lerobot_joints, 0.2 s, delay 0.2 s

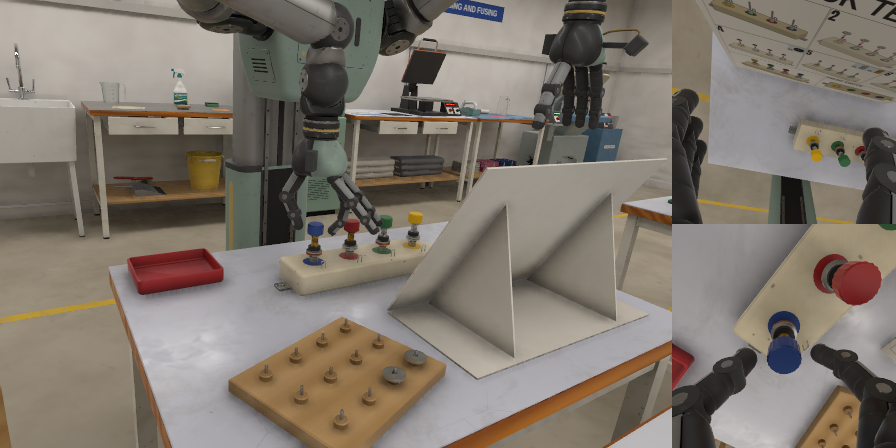R joints 101 50 -116 131 -72 -6 132, 385 -227 111, 0 0 -100, 81 59 0, 43, tips 0 -32 145, 23 104 128, 0 30 147, -23 104 128. L joints 124 8 -127 73 -71 41 -119, 620 93 313, 0 0 -100, 0 -100 0, 126, tips 0 76 145, 23 -74 147, 0 -74 147, -23 -74 147. Torso joints 783. Base. Camera 982 -713 357, -71 63 -30, 65 76 7
{"right_j1.pos": 101.2, "right_j2.pos": 50.4, "right_j3.pos": -116.0, "right_j4.pos": 131.1, "right_j5.pos": -71.9, "right_j6.pos": -6.1, "right_j7.pos": 132.2, "right_grip.pos": 34, "right_thumb_x.pos": 0.0, "right_thumb_y.pos": -31.6, "right_thumb_z.pos": 145.0, "right_index_x.pos": 23.0, "right_index_y.pos": 103.5, "right_index_z.pos": 128.3, "right_middle_x.pos": 0.0, "right_middle_y.pos": 29.6, "right_middle_z.pos": 146.7, "right_ring_x.pos": -23.0, "right_ring_y.pos": 103.5, "right_ring_z.pos": 128.3, "left_j1.pos": 124.0, "left_j2.pos": 8.1, "left_j3.pos": -126.6, "left_j4.pos": 73.0, "left_j5.pos": -70.6, "left_j6.pos": 40.8, "left_j7.pos": -119.0, "left_grip.pos": 100, "left_thumb_x.pos": 0.0, "left_thumb_y.pos": 75.7, "left_thumb_z.pos": 144.9, "left_index_x.pos": 23.0, "left_index_y.pos": -74.1, "left_index_z.pos": 146.5, "left_middle_x.pos": 0.0, "left_middle_y.pos": -74.1, "left_middle_z.pos": 146.5, "left_ring_x.pos": -23.0, "left_ring_y.pos": -74.1, "left_ring_z.pos": 146.5, "t1.pos": 782.9, "forward.pos": 0.0, "left.pos": 0.0, "turn_left.pos": 0.0}

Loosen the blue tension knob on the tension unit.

{"right_j1.pos": 99.5, "right_j2.pos": 51.0, "right_j3.pos": -114.3, "right_j4.pos": 130.7, "right_j5.pos": -73.0, "right_j6.pos": -6.5, "right_j7.pos": 172.2, "right_grip.pos": 34, "right_thumb_x.pos": 0.0, "right_thumb_y.pos": -32.2, "right_thumb_z.pos": 145.5, "right_index_x.pos": 23.0, "right_index_y.pos": 103.8, "right_index_z.pos": 128.5, "right_middle_x.pos": 0.0, "right_middle_y.pos": 30.1, "right_middle_z.pos": 147.3, "right_ring_x.pos": -23.0, "right_ring_y.pos": 103.8, "right_ring_z.pos": 128.5, "left_j1.pos": 123.8, "left_j2.pos": 8.2, "left_j3.pos": -126.5, "left_j4.pos": 73.1, "left_j5.pos": -70.5, "left_j6.pos": 40.6, "left_j7.pos": -118.9, "left_grip.pos": 100, "left_thumb_x.pos": 0.0, "left_thumb_y.pos": 75.8, "left_thumb_z.pos": 144.9, "left_index_x.pos": 23.0, "left_index_y.pos": -74.1, "left_index_z.pos": 146.5, "left_middle_x.pos": 0.0, "left_middle_y.pos": -74.1, "left_middle_z.pos": 146.5, "left_ring_x.pos": -23.0, "left_ring_y.pos": -74.1, "left_ring_z.pos": 146.5, "t1.pos": 784.3, "forward.pos": 0.0, "left.pos": 0.0, "turn_left.pos": 0.0}
